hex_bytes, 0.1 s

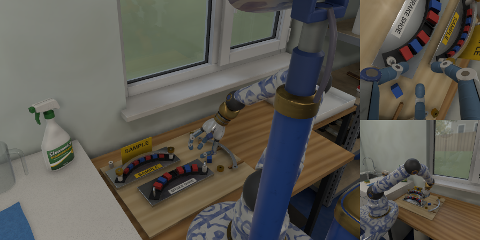R 82 795 994, -51 86 -6, -54 -27 80, 44, tips 0 -30 146, 26 15 146, -26 15 146. Base. Camera 905, 1 55 83, 100 -1 0

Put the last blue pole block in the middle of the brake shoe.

7288067BC79382C885B7B800800800800800800800800800800800800
